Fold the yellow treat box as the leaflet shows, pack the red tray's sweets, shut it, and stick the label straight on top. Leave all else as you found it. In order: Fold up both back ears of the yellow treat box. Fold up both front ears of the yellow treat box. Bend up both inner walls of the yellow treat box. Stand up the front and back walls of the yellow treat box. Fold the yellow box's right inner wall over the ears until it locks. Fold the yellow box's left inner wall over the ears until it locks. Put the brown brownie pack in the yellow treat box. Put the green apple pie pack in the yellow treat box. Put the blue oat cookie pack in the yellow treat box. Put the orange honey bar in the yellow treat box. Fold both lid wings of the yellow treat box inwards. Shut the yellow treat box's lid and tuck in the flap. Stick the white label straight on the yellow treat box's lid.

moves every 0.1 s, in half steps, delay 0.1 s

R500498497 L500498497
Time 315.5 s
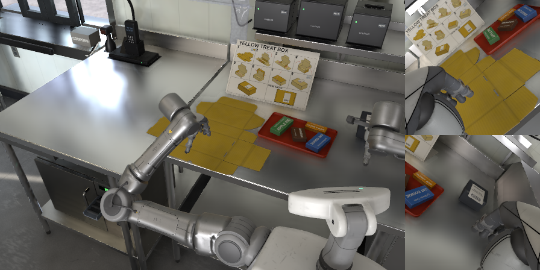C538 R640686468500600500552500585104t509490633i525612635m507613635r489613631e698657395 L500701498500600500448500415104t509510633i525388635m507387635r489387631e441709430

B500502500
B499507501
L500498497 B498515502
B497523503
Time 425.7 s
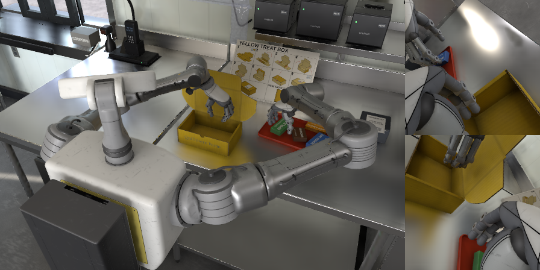C538 R581708531508600506439500579073t511506634i525595636m506596635r489596631e602641423 L517708549494598519406488532037t514476634i525423635m507422635r489422631e418678529

L388492537494494497500
L389490539493494495500
L389492539493496495500
L389494539493496495500
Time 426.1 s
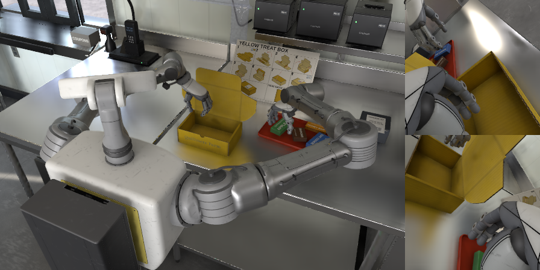C538 R581708531508600506439500579073t511506634i525595636m506596635r489596631e603641423 L495707557497599515405493529037t514476634i525423635m507422635r489422631e397678530

L391494537494496497500
L392492539496496496500
L392492539495496494500
L391494537493494495500
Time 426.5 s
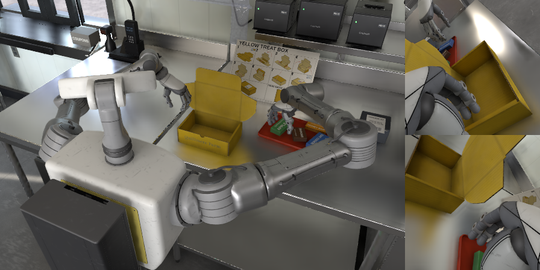C538 R581708531508600506439500579073t511506634i525595636m506596635r489596631e603642423 L473706565501599511404497527037t514476634i525423635m507422635r489422631e379678526

L415494529494496497500
L455496513
L489498502
hold
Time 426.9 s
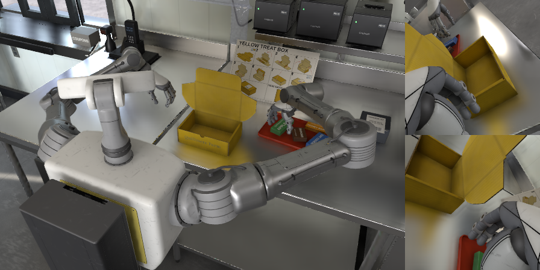C538 R581708531508599506439500579073t511506634i525595636m506596635r489596631e603642423 L458705570503600508403501525037t514476634i525423635m507422635r489422631e368677522

hold
hold
hold
L500498497
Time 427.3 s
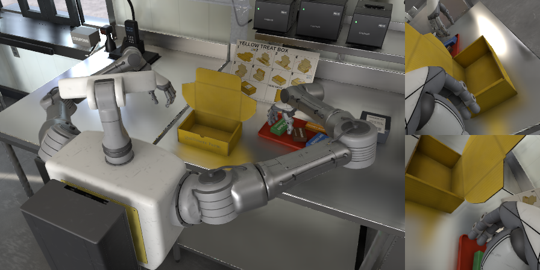C538 R581708531508600506439500579073t511506634i525595636m506596635r489596631e603642423 L459705570502600508403500525037t514476634i525423635m507422635r489422631e368676522

L502498496
hold
hold
hold
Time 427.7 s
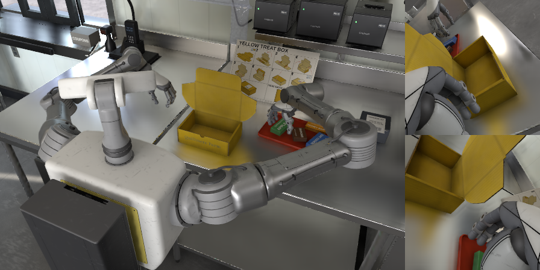C538 R581708531508600506439500579073t511506634i525595636m506596635r489596631e602642423 L459705570502600508403500525037t514476634i525423635m507422635r489422631e368676522

R516510494501490499500
R533522489503478497500
R543530485504470499500
R542528486503470500500
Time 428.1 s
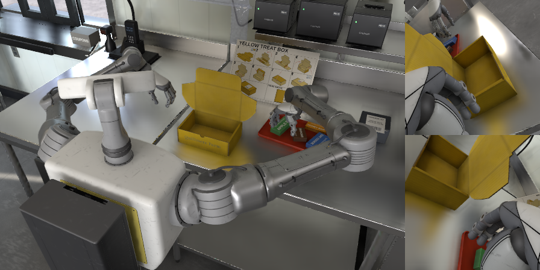C538 R585711530508599508431500573073t511506634i525596636m506596635r489596631e603644423 L459705570502600508403500525037t514476634i525423635m507422635r489422631e368676522

R542528486501470499500e494532517
R536524486501472499500e492528518
R523514490501482499500e494516517
Re495508513
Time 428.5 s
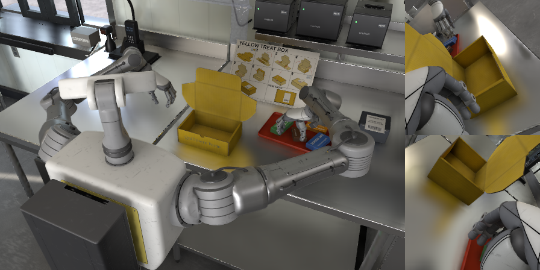C538 R593717527506599511418499557073t511506634i525596636m506596635r489596631e603650424 L459705570502600508403500525037t514476634i525423635m507422635r489422631e368677522

hold
hold
hold
B501499501
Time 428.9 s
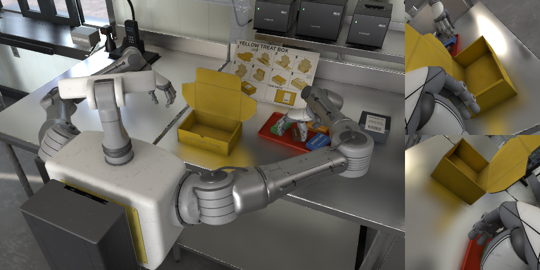C538 R594717527507599511417499557073t511506634i525596636m506596635r489596631e603651425 L459705570502600508403500525037t514476634i525423635m507422635r489422631e368676522

B506493509
B515481522
B525468537
B532461545
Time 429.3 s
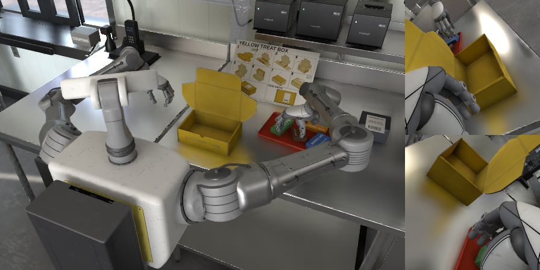C538 R593716534507599512415499553073t511506634i525596636m506596635r489596631e605651430 L456705571503600509402501521037t514476634i525423635m507422635r489422631e369676521

B533461546
R500500497 B528466540
B518477527
B507491512
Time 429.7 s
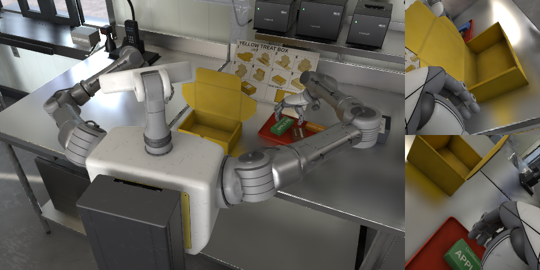C538 R596719557504599512410499543073t511506634i525596636m506596635r489596631e619651454 L456705577500600508400500509037t514476634i525423635m507422635r489422631e373677516

hold
hold
hold
hold
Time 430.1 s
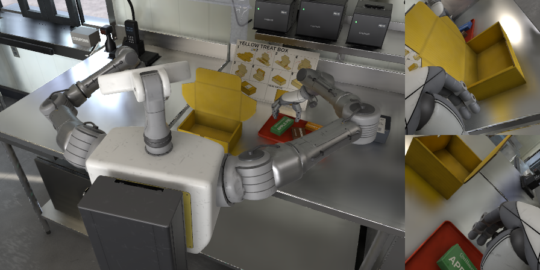C538 R593716557505599513409499542073t511506634i525596636m506596635r489596631e620650458 L453704576501600509400500508037t514476634i525423635m507422635r489422631e372676514

hold
hold
hold
hold
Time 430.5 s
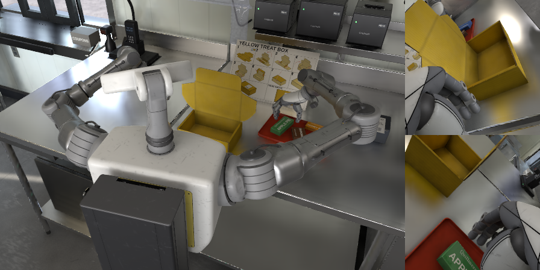C538 R594718558505599512409499542073t511506634i525596636m506596635r489596631e620651458 L454705577501600508400500508037t514476634i525423635m507422635r489422631e373676514

hold
R520512495501486499500
R542526489503472500500
R552534485503466500500
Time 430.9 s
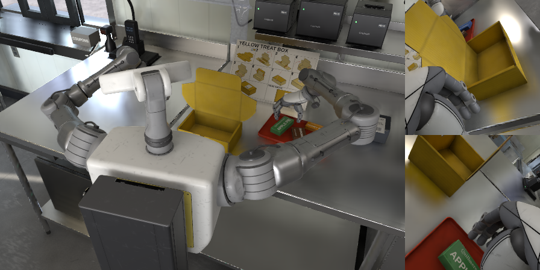C538 R596719557505599513407499536073t511506634i525596636m506596635r489596631e620652458 L454705577501600509400500508037t514476634i525423635m507422635r489422631e373676514

R553532484504466499500
R552532485504464496500
R547528487503466497500
R527518491500478497500
